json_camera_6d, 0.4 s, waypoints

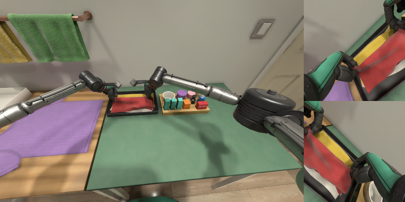R -19 -29 659, -1 72 70, -27 -68 69, 0, tips 16 43 122, 23 57 125, 5 54 123, -10 43 56, -22 42 51. L -224 -12 646, -2 72 69, -8 69 -72, 0, tips 16 -44 122, 24 -57 125, 6 -54 124, -10 -43 56, -22 -42 51. Base. Head -5 36. Camera 1280, 1 -71 -70
{"right": {"position": [-0.019, -0.029, 0.659], "rotation": [-0.963, 0.178, -0.202, -0.269, -0.675, 0.687], "gripper": 0.000, "thumb": [0.016, 0.043, 0.122], "index": [0.023, 0.057, 0.125], "middle": [0.005, 0.054, 0.123], "ring": [-0.010, 0.043, 0.056], "little": [-0.022, 0.042, 0.051]}, "left": {"position": [-0.224, -0.012, 0.646], "rotation": [0.997, 0.066, -0.043, -0.077, 0.692, -0.718], "gripper": 0.000, "thumb": [0.016, -0.044, 0.122], "index": [0.024, -0.057, 0.125], "middle": [0.006, -0.054, 0.124], "ring": [-0.010, -0.043, 0.056], "little": [-0.022, -0.042, 0.051]}, "base": [0.000, 0.000, 0.000], "head": [-0.087, 0.630]}

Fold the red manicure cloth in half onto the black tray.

{"right": {"position": [-0.020, -0.030, 0.672], "rotation": [-0.963, 0.177, -0.201, -0.268, -0.677, 0.686], "gripper": 0.000, "thumb": [0.019, 0.065, 0.111], "index": [0.021, 0.045, 0.120], "middle": [0.005, 0.046, 0.119], "ring": [-0.010, 0.044, 0.056], "little": [-0.021, 0.041, 0.052]}, "left": {"position": [-0.224, -0.014, 0.661], "rotation": [0.997, 0.065, -0.043, -0.076, 0.693, -0.717], "gripper": 0.000, "thumb": [0.019, -0.065, 0.111], "index": [0.021, -0.043, 0.120], "middle": [0.005, -0.044, 0.119], "ring": [-0.010, -0.043, 0.056], "little": [-0.021, -0.042, 0.051]}, "base": [0.000, 0.000, 0.000], "head": [-0.087, 0.628]}
